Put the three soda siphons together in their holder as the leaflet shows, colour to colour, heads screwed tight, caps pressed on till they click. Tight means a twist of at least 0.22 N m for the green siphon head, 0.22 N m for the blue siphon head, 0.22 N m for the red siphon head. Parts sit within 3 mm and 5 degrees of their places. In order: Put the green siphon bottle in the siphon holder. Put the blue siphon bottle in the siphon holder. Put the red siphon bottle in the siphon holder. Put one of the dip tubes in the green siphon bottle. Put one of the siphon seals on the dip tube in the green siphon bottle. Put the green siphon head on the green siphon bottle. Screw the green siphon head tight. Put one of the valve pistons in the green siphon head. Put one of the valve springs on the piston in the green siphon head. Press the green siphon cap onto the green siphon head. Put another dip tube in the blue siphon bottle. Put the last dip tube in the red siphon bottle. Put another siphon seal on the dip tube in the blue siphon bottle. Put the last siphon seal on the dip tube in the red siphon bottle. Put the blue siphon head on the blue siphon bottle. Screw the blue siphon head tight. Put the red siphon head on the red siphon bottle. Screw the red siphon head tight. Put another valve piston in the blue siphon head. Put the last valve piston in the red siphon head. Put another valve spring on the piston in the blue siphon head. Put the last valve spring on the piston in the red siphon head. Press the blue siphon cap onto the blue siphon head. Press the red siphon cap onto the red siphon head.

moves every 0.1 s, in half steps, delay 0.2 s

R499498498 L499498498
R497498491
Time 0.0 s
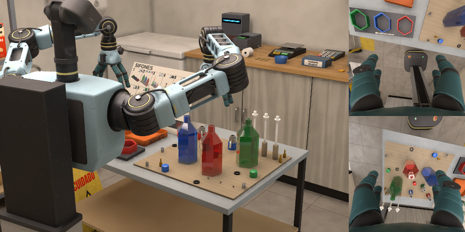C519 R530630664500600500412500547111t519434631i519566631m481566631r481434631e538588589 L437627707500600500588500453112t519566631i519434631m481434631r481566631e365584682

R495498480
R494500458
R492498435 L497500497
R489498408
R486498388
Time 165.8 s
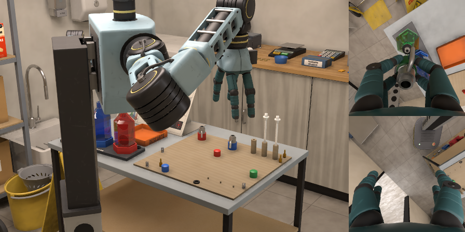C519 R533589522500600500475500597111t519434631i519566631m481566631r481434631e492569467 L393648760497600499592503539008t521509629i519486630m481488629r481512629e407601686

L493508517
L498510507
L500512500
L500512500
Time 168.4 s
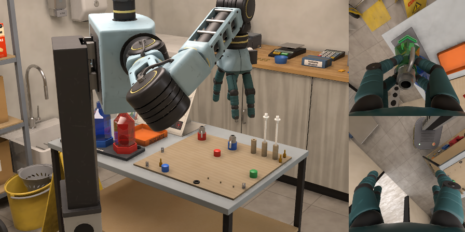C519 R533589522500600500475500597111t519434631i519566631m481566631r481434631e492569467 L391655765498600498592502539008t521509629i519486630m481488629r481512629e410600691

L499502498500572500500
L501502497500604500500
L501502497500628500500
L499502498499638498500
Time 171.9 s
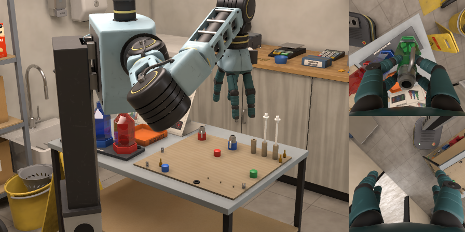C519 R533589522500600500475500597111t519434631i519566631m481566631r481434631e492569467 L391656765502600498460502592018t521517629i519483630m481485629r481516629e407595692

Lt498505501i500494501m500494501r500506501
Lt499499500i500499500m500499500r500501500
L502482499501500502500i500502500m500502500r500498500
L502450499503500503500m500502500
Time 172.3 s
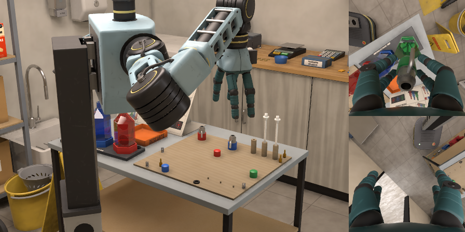C519 R533589522500600500475500597111t519434631i519566631m481566631r481434631e492569467 L391656765502600498460503592040t519529631i519472631m481472631r481528631e407595692

L501428497505500502500t500499500
L501426497
L501442497503492501500
L501468497500478500500
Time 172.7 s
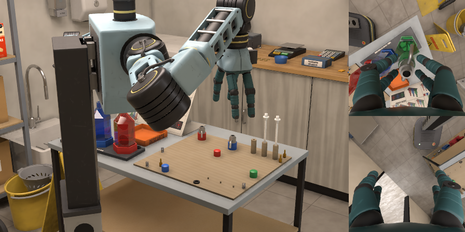C519 R533589522500600500475500597111t519434631i519566631m481566631r481434631e492569467 L391647765500600500460500592036t519527631i519474631m481474631r481526631e404593689

L500486500498448501500
L500496500498414501500
L500498500500386500500
L502500499500372500500
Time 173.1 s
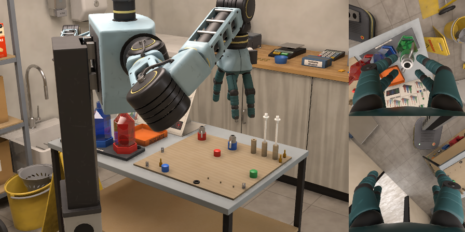C519 R533589522500600500475500597111t519434631i519566631m481566631r481434631e492569467 L391643765500600500445500584036t519526631i519474631m481474631r481526631e404592689

L502500499500366500500
L502500499500366500500
L501498497500366500500
L501500497500366500500
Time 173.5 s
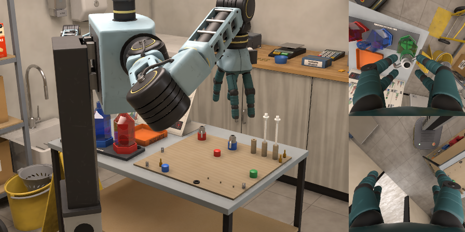C519 R533589522500600500475500597111t519434631i519566631m481566631r481434631e492569468 L391643765500600500404500526036t519526631i519474631m481474631r481526631e406594690

L499500498500366500500e520522508
L500500500500366500500
L502498499500366500500
L502498499500366500500
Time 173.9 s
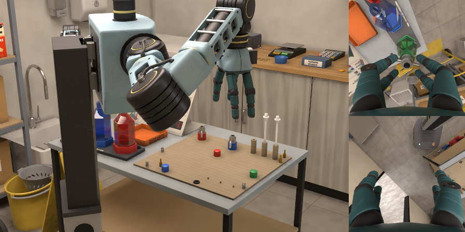C519 R533589522500600500475500597111t519434631i519566631m481566631r481434631e492569467 L391643765500600500418500443036t519526631i519474631m481474631r481526631e409598691

L502498499500366500500
L500500500500366500500
L501500497500366500500
L499500498500364500500
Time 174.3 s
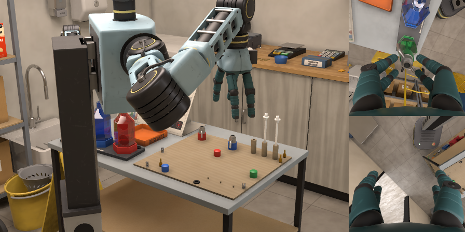C519 R533589522500600500475500597111t519434631i519566631m481566631r481434631e492569467 L391643765500600500481500402036t519526631i519474631m481474631r481526631e412601693

L501500497498364501500
L502498499500366500500
L502498499500366500500
L502498499500366500500
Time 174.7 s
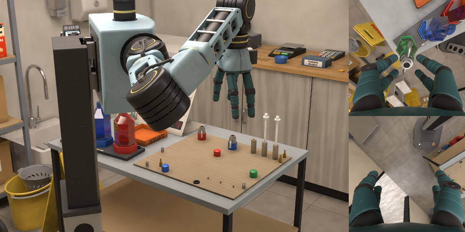C519 R533589522500600500475500597111t519434631i519566631m481566631r481434631e492569467 L391643765500600500555500417036t519526631i519474631m481474631r481526631e417604694

L499500498498366501500
L499500498498366501500
L499500498499366503500
L502498499501366502500
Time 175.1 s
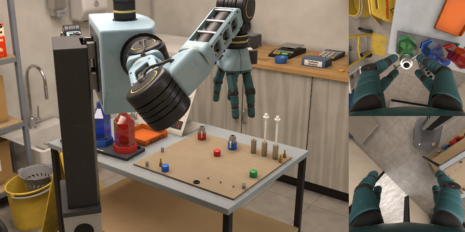C519 R533589522500600500475500597111t519434631i519566631m481566631r481434631e492569467 L391643765501600500598499479036t519526631i519474631m481474631r481526631e421605697

L502498499501366502500
L502498499500366500500
L502500499498366501500
L502500499498366501500
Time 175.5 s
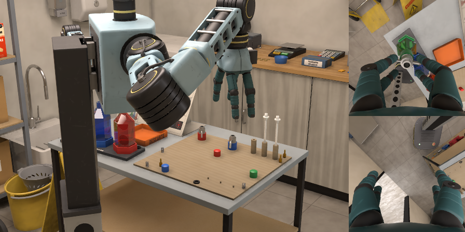C519 R533589522500600500475500597111t519434631i519566631m481566631r481434631e492569467 L391643765501600500585499553036t519526631i519474631m481474631r481526631e426606699

L499500498498380501500
L499498498501406502500
L499504498501440502500
L502518499
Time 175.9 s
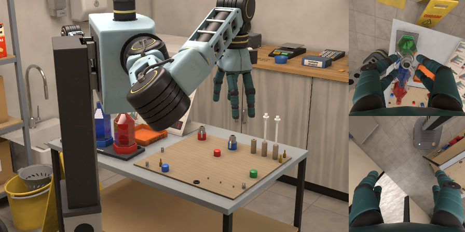C519 R533589522500600500475500597111t519434631i519566631m481566631r481434631e492569467 L391643765501600500530500595036t519526631i519474631m481474631r481526631e431606702

L501538497
L501554497
L499556498500500500500
L500546500
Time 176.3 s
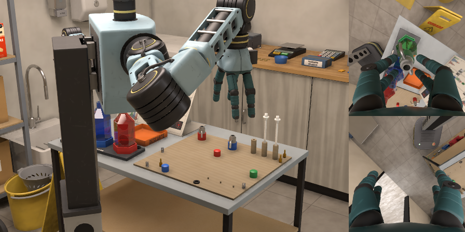C519 R533589522500600500475500597111t519434631i519566631m481566631r481434631e492569467 L391648765500600500517500598036t519526631i519474631m481474631r481526631e432607702

L500528500
L501514497500500500500
L499504498
hold
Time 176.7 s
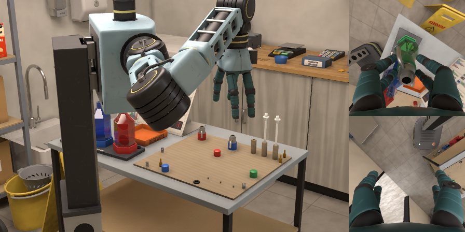C519 R533589522500600500475500597111t519434631i519566631m481566631r481434631e492569467 L391654765500600500517500599036t519526631i519474631m481474631r481526631e433608701

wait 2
Lt500494500i500506500m500505500r500495500
hold
Lt500494500i500506500m500505500r500495500
Lt500494500i500506500m500505500r500495500
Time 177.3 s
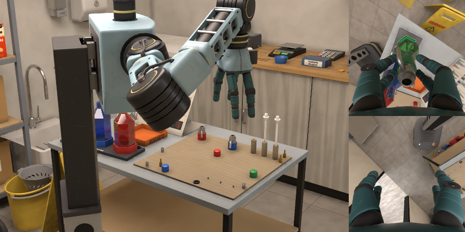C519 R533589522500600500475500597111t519434631i519566631m481566631r481434631e492569467 L391655765500600500517500599034t519525631i519475631m481474631r481525631e433608701

Lt500494500i500506500m500505500r500495500
Lt500494500i500506500m500505500r500495500
Lt500500499i500501500m500505500r500495500
Li500500499m500501500r500494500
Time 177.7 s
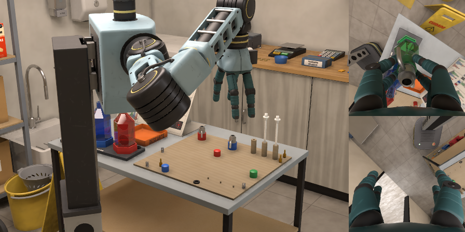C519 R533589522500600500475500597111t519434631i519566631m481566631r481434631e492569468 L391654765500600500517500599019t519518632i519482632m481481631r481518631e433608701

Lt500486494i500520491m500518492r500482492
Lt500476489i500534481m500531483r500470483
L501498497500502500500t500475488i500536479m500534480r500468480
L501498497500516500500m500532481
L501498497500534500500t499478488i500535478m500533479r500468479
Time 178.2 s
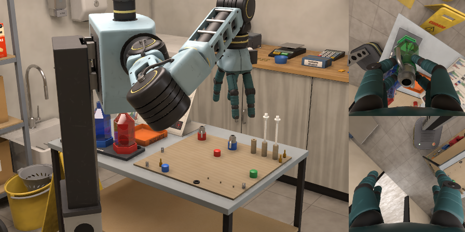C519 R533589522500600500475500597111t519434631i519566631m481566631r481434631e492569467 L391655765500600500517500599013t519514630i519485631m481485630r481513630e433608701

L501498497500568500500t498480490i500533480m500531482r500470481e481504488
L501498497502600499500
L499498498502622499500t498479489i500535478m500532480r500468479
L499500498502630499500t498476487i500538474m500536476r500464475
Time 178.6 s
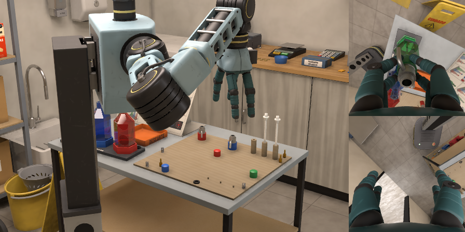C519 R533589522500600500475500597111t519434631i519566631m481566631r481434631e492569467 L391655765500600499533500594010t520512629i519486630m481486630r481513630e432608701

L499498498500632500500t498474485i500541470m500539472r500461471
L501498497500634500500t498473483i500543467m500540469r500460468
L501498497499634498500
L501498497501634497500m500540470r500460469
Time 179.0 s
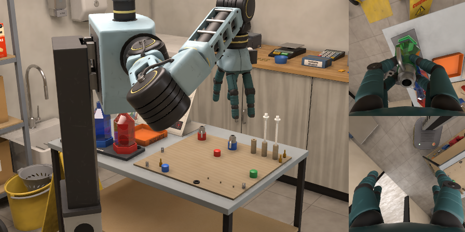C519 R533589522500600500475500597111t519434631i519566631m481566631r481434631e492569467 L391655765500600500591501541008t521511629i519486630m481487630r481513630e426609697

L502498499501634497500
L501498497501634497500
L501498497499632498500
L501498497500632500500
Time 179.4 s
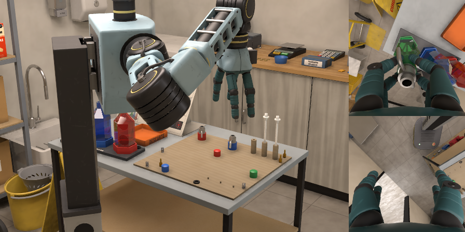C519 R533589522500600500475500597111t519434631i519566631m481566631r481434631e492569467 L391655765500600500594500465008t521510629i519487630m481487630r481513630e422608695

L501498497500632500500
L501498497501634497500
L501498497499634498500
L501498497499634498500
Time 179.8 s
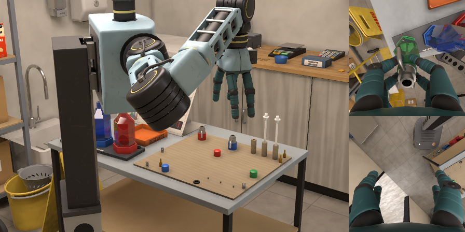C519 R533589522500600500475500597111t519434631i519566631m481566631r481434631e492569467 L391655765499600500544500410008t521510628i519487630m481487630r481513630e418606693

L501498497500634500500
L501498497499632498500
L501498497499632498500
L501498497500632500500
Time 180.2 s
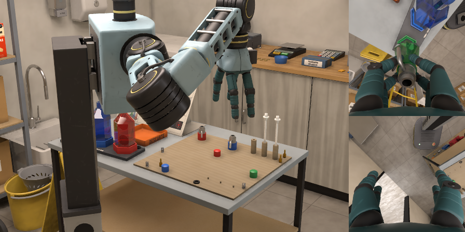C519 R533589522500600500475500597111t519434631i519566631m481566631r481434631e492569467 L391655765500600500468500405007t521510628i519487630m481487630r481513630e414604692

L501498497500634500500
L501498497498634501500
L501498497498634501500
L501498497500634500500
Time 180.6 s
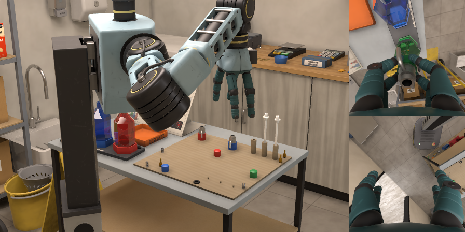C519 R533589522500600500475500597111t519434631i519566631m481566631r481434631e492569467 L391655765500600501412500453007t521510628i519487630m481487630r481513630e411601691

L501498497500634500500
L501498497500628500500
L501498497500606500500
L501498497500578500500
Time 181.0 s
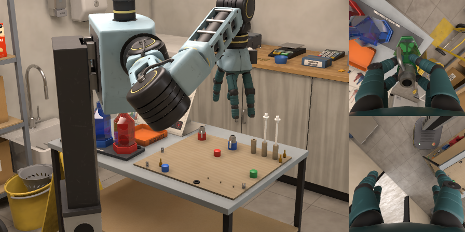C519 R533589522500600500475500597111t519434631i519566631m481566631r481434631e492569467 L391656765500600500402500519007t521510629i519487630m481488630r481513630e409599690

L501498497500544500500
Lt497476486i500540470m500537473r500462472
Lt497481490i500534478m500530481r500469480
Lt497482491i500532480m500529483r500470482
